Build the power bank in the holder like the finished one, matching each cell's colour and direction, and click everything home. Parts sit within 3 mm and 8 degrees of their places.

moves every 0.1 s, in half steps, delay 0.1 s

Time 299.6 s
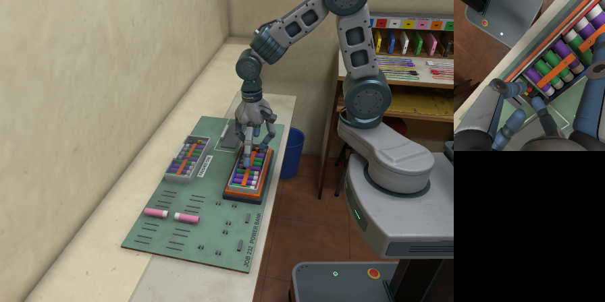C536 R516657471507600498404508526020t500481659i626500636m500520659r480500625e565544461

R500472500t500498498m500506499
R500456500t500499498m500500498
R500468500m500497498
hold
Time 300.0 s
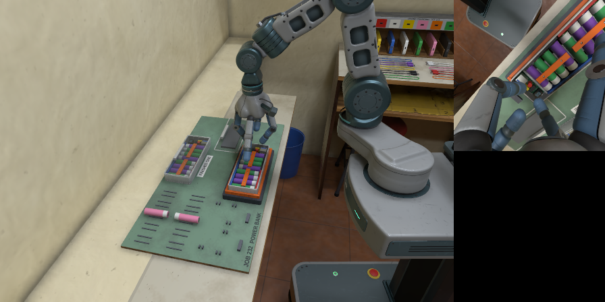C536 R516650471507600498404507526024t500480657i626500636m500523658r480500625e569543460

hold
Rt500500501
R498498501m500499500
R493488508
R483480521501500497500
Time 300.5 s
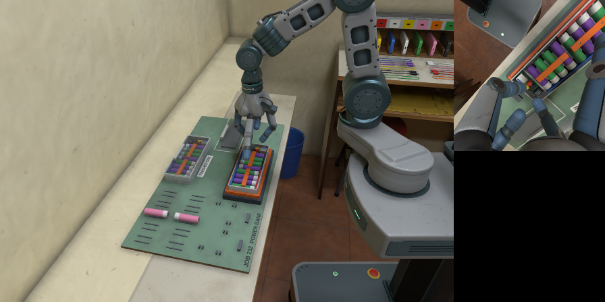C536 R516650472507600498404507526022t500479658i626500636m500520658r480500625e569543460

R467490547500500496500
R449510570498500496500
R440526584497500495500
R438530589500500496500
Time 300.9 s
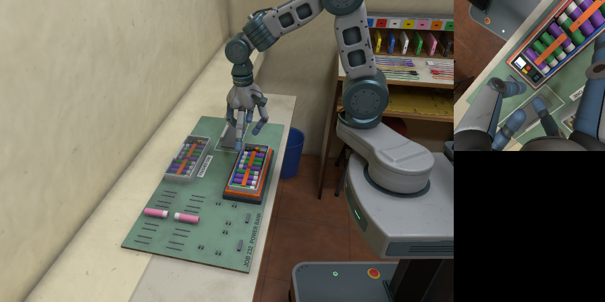C536 R507649483510599497404510526022t500480658i626500636m500520658r480500625e557548466

R439530586500500496500
R442528578500500496500
R453526564
R467520547502500499500
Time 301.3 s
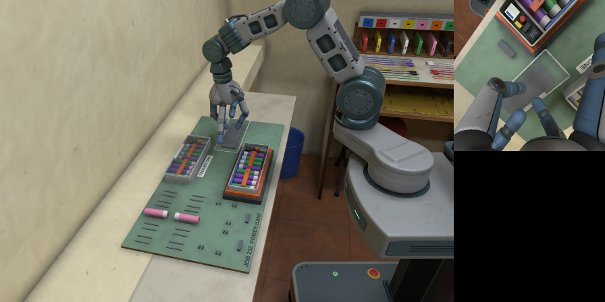C536 R495655500514599495405515526022t500480658i626500636m500520658r480500625e542559475

R482510524
hold
hold
hold
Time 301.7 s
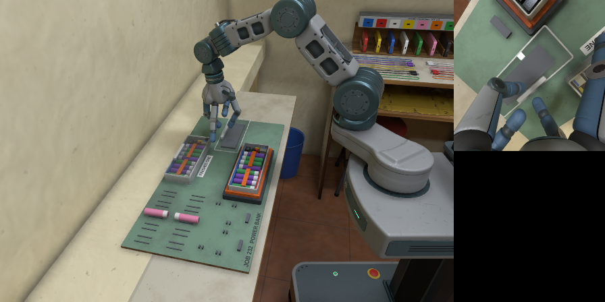C536 R492657505514599496405515526022t500480658i626500636m500520658r480500625e539561476

R500500500t500502500m500498500
hold
R500500500
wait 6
R500516500
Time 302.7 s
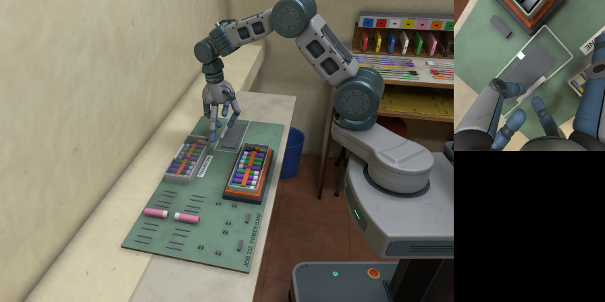C536 R491657505514599496405514526018t500482658i626500636m500518658r480500625e539561476

R500530500
R500530500
R500522500
hold
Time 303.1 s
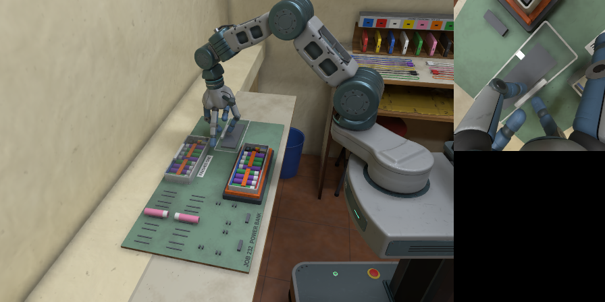C536 R492663505514599496405515526018t500482658i626500636m500518658r480500625e537563477

hold
R500500500
hold
Rt500507500m500493500
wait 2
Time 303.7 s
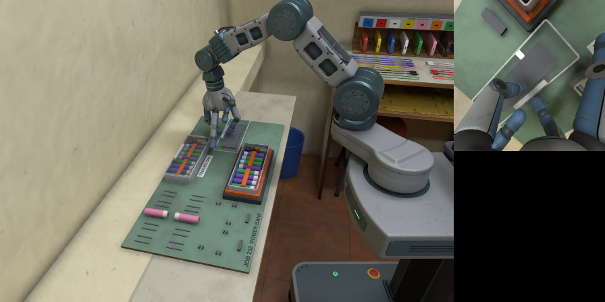C536 R491663505514599496405514526012t500485658i626500636m500516658r480500625e537563477

Rt500504499m500495499
Rt500505498m500493498
Rt500506497m500492497
Rt500507496m500491496
